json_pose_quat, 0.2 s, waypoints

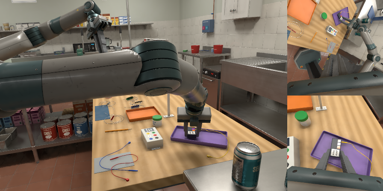R 784 -407 31, 41 28 -87, 56 -83 0, 39. L 623 -32 402, -25 -56 -79, 9 -82 56, 17. Camera 66 -807 479, 69 66 -30, 68 -73 -6
{"right": {"position": [0.784, -0.407, 0.031], "rotation": [0.077, -0.924, -0.280, -0.247], "gripper": 0.039}, "left": {"position": [0.623, -0.032, 0.402], "rotation": [0.297, 0.945, 0.006, -0.136], "gripper": 0.017}}

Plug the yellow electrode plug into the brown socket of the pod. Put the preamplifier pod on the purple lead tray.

{"right": {"position": [0.784, -0.406, 0.023], "rotation": [0.077, -0.924, -0.280, -0.248], "gripper": 0.029}, "left": {"rotation": [0.295, 0.946, 0.002, -0.135]}}
